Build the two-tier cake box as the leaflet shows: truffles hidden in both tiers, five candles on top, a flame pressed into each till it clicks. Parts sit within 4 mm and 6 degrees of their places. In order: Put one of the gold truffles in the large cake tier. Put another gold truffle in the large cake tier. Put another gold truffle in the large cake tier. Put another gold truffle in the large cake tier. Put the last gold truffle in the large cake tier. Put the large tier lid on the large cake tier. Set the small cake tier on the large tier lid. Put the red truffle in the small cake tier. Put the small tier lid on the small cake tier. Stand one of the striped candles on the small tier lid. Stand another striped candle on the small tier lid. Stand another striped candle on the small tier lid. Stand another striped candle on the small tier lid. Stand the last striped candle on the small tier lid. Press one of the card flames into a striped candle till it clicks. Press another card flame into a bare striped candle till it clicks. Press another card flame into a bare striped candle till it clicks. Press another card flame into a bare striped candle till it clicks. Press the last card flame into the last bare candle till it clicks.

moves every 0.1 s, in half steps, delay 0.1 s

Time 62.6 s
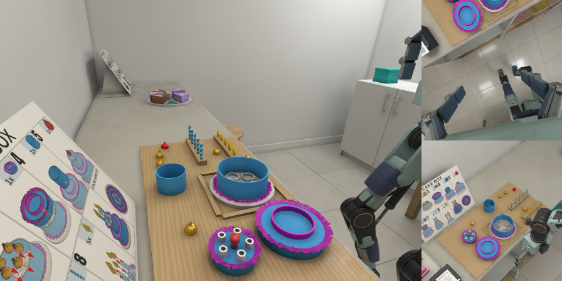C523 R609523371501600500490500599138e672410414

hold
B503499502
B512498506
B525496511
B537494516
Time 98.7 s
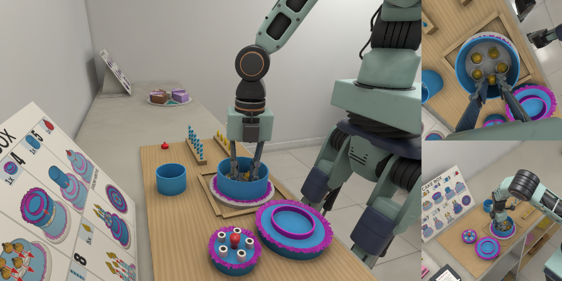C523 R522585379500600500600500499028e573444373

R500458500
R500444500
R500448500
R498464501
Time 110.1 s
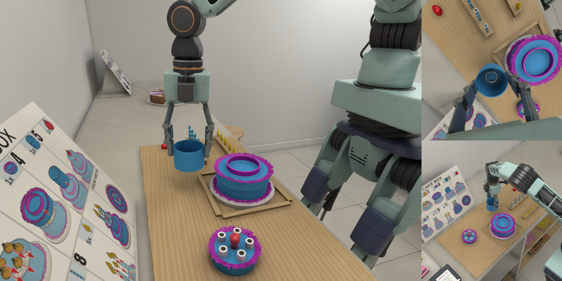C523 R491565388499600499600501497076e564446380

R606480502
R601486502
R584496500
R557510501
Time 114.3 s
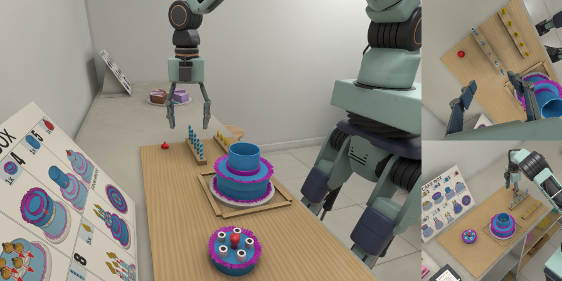C523 R483563425501600500600499497086e554446397

R429534570
R428534568
R435542560
R448554551
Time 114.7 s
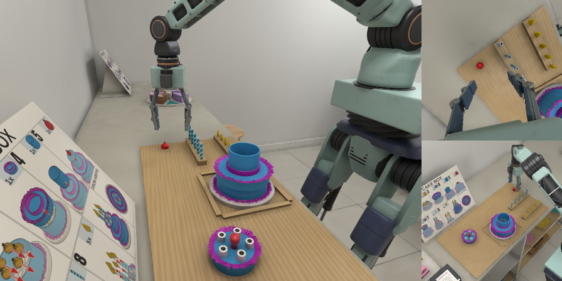C523 R468571441501600500600499497086e542460409

R464558535
R480550518
R491532505
R497514499
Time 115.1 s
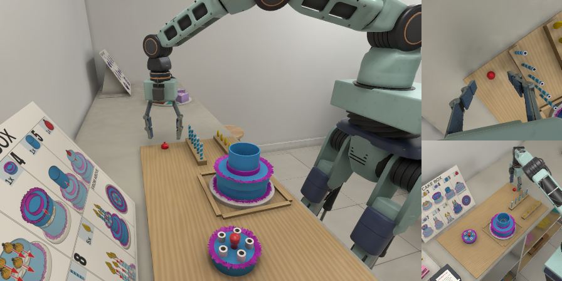C523 R461582447501600500600499497086e535474418

hold
hold
hold
R498514501500500500460
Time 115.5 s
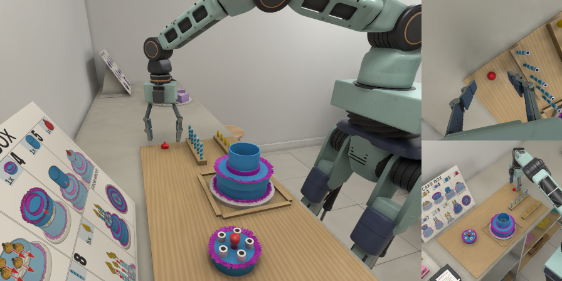C523 R461583447500600500600500497086e535475418

R498528501500500500460
R501532502500500500460
R502524499500500500461
R502514499
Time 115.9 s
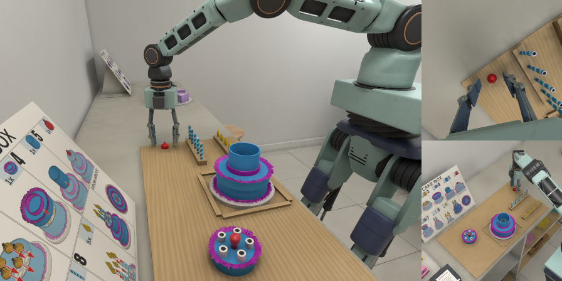C523 R461588447500600500600500497055e534478418

hold
R500500500
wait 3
R500500500500500500487
hold
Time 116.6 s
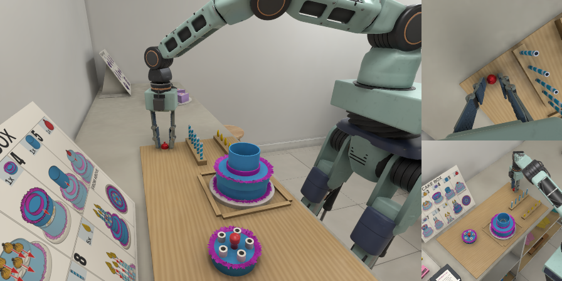C523 R461590447500600500600500497036e534479418

hold
hold
R500484500
R500456500500498500497e506476490
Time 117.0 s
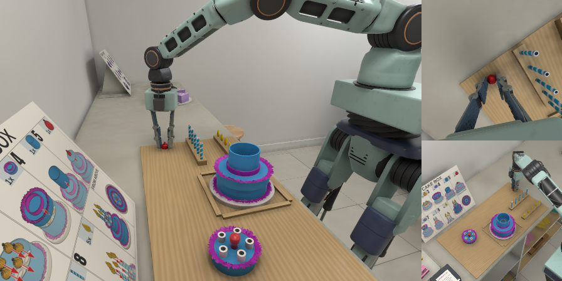C523 R461589447500600500600500497025e534479418

R509434491500496500500
R527428474500494500500
R547438457500492500500
R562458442500490500500
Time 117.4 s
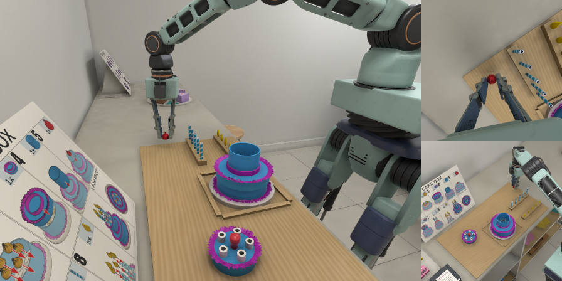C523 R465576443499600500600501500025e539465411

R572472432501488497500
R574476431501488497500
R573476429499488498500
R572476432499488498500
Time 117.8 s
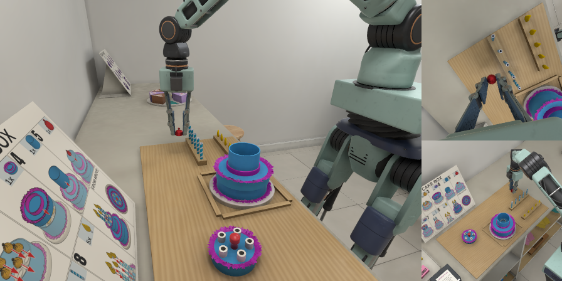C523 R478570431499600500600501508025e547453403

R572478432501488497500
R572476432501488497500
R573476429499488498500e561456462
R572476432499488498500
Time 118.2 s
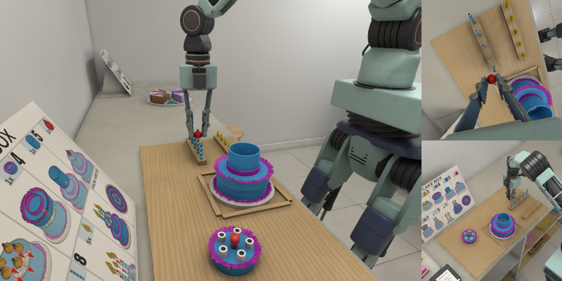C523 R494565415500600500599500517025e560440394

R573476429501488497500
R570476433502488499500
R570478433499488498500
R568478436499490498500
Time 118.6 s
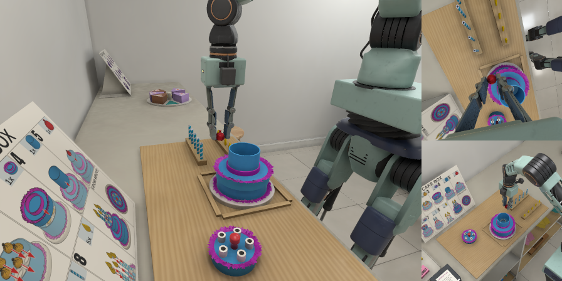C523 R512559398499600500596501527025e578429387

R552488449
R536504465
R519512481499498498500
hold
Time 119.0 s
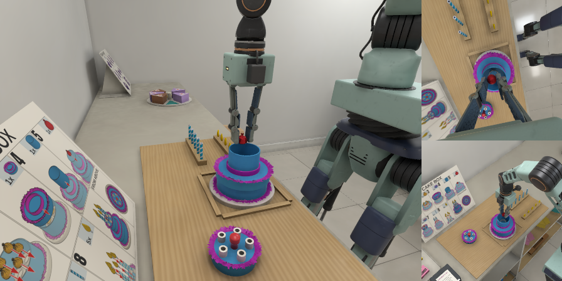C523 R522558388500600500595500530025e585426385

hold
R500500500
hold
hold
R500524500
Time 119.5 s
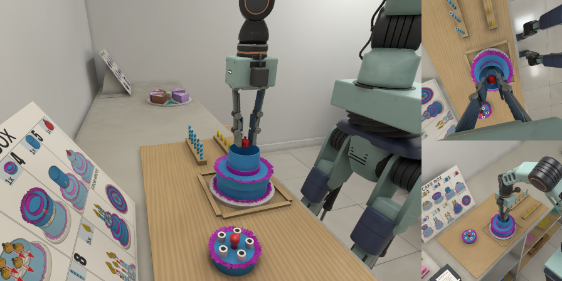C523 R522558388500600500595500531025e585426385

R499548498
R499552498
R500542500
R501528502
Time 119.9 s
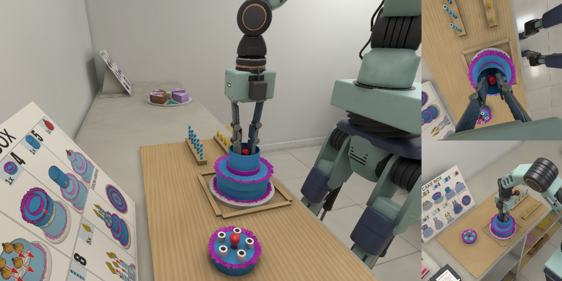C523 R522566388501600500595499531025e580430383

R500520500
R499510498
hold
hold
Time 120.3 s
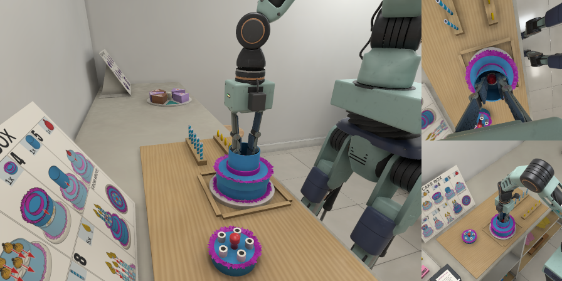C523 R522571388501600500595500531025e577433383

hold
R500500500500500500503
hold
R500484500
R500454500
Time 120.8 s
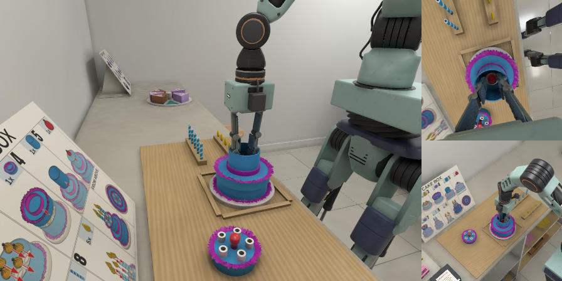C523 R522571388500600500595500531028e577433383

R500426500
R502408499500498500500
R497426477502494499500
R489470442502486499500
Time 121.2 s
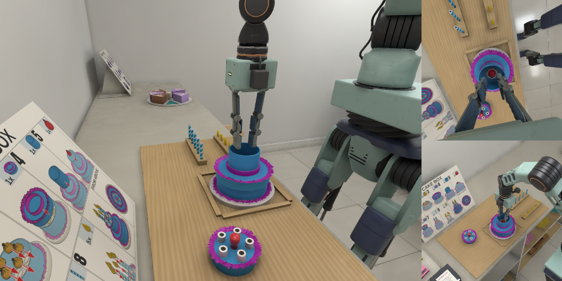C523 R522556388500600499595500531028e585425386

R485514417502482499500
R484538407500482500500
R486546407500482500500
R486548406500480500500e484552445
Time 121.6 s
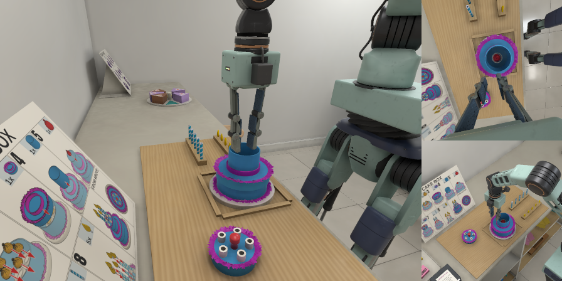C523 R519556372501600500591499542028e586429380

R486548406498480501500
R486548406498482501500
R485546413498484501500
R487544416498484501500
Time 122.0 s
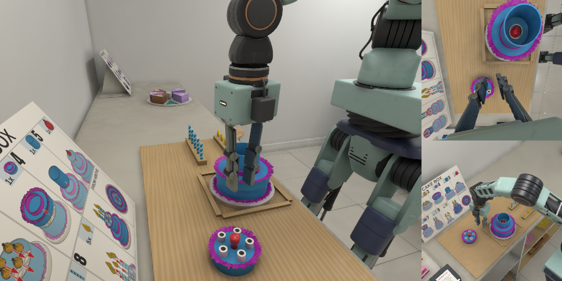C523 R516566352501600501584499554028e582441369

R488536427498488501500
R491526446498494501500
R495516469
R498508488
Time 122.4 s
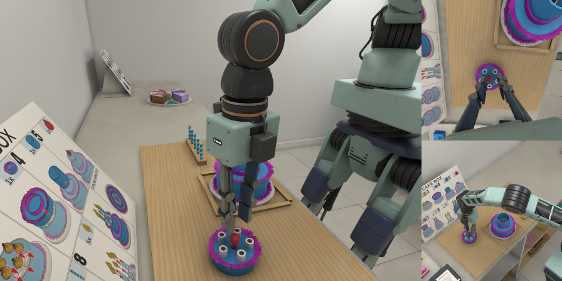C523 R513574336501600501579499562028e579452362

hold
hold
hold
hold
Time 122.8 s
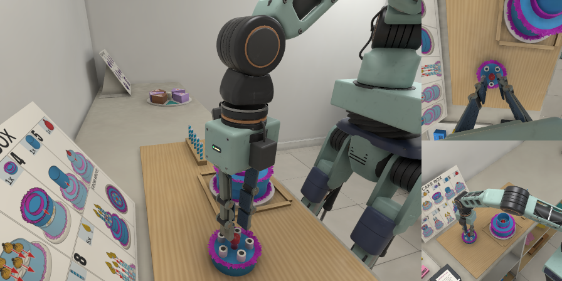C523 R513575335501600500579499562028e578453362

R500512500500500500503
R500524500
R500526500
R500520500
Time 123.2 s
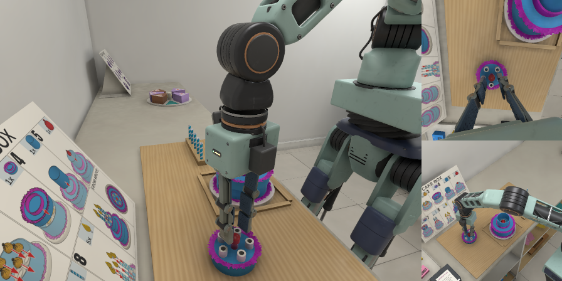C523 R513578335501600500579499562031e578455361

R500510500
hold
hold
R500500500500500500482
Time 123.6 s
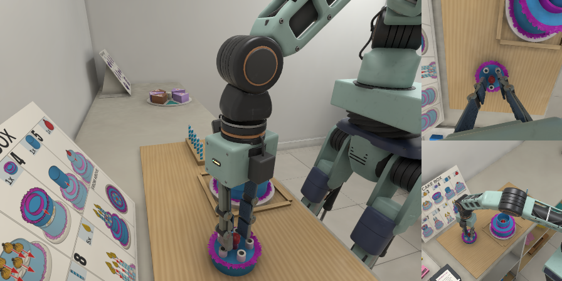C523 R513580335501600500579499562031e577456361

hold
hold
hold
R500496500
